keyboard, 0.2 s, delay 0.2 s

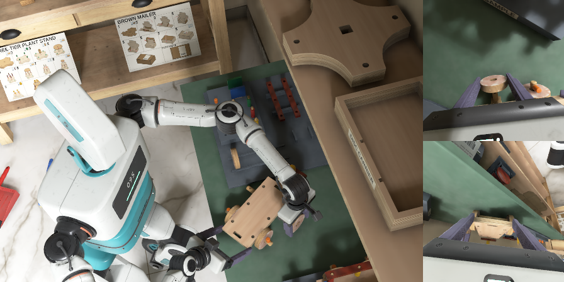R -116 1531 687, 51 65 56, -74 0 68, 110. L 91 1546 741, 3 100 4, -68 5 -74, 74. Base. Camera 1587, -10 81 57, 99 12 0

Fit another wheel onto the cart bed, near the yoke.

R> x10 L> a3 r1 w3 x10
